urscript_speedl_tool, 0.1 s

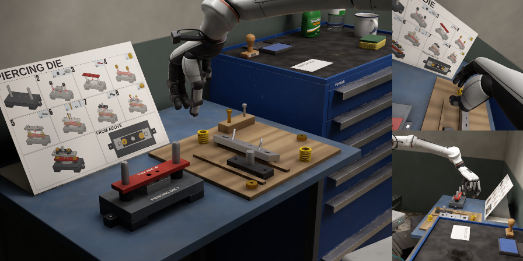R -26 488 1373, 0 100 -1, -49 0 87, 38, tips 21 37 177, 34 96 178, 9 96 178, -14 57 93, -30 55 85. Base. Camera 645, 0 38 93, 100 1 0

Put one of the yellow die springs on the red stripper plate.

speedl(in_tool([-0.175, 0.154, 0.021, 0.02, -0.02, 0.36]), a=5)
rq_move(184)
set_thumb([0.000, 0.000, 0.000])
set_index([0.000, 0.000, 0.000])
set_middle([0.000, 0.000, 0.000])
set_ring([0.000, 0.000, 0.000])
set_little([0.000, 0.000, 0.000])
set_base([0.000, 0.000, 0.00])
